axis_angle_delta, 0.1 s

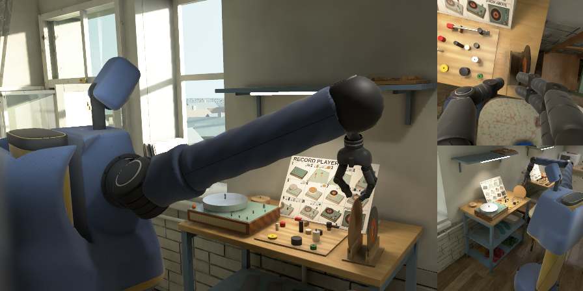R 784 -414 238, 24 9 -97, 35 -94 0, 23, tips 0 -23 177, 15 22 178, -15 22 178. Base. Camera -400 -1168 623, 61 78 -15, 78 -62 -3

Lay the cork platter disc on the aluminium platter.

position: 0.1 0.1 -0.3; rotation: -0.66 -0.60 -0.46 0.1; gripper: 2.2; thumb: 0.0 0.0 -0.1; index: 0.0 0.0 0.0; middle: 0.0 0.0 0.0
base: 0.0 0.0 0.0
